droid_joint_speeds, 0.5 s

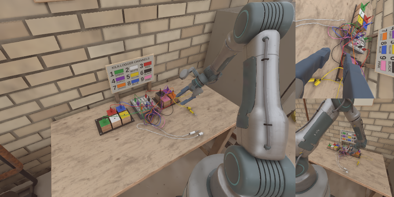R joints 40 37 110 60 49 -1, 542 -212 180, 45 47 -76, 87 -6 49, 42. Torso joints 283. Base. Camera 45 324 760, 66 -40 -64, -54 -84 -3

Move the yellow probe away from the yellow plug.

[0.27, 0.24, 0.14, 0.78, 0.22, -0.07, 0.54, 0.000, 0.000, 0.000, 0.000]
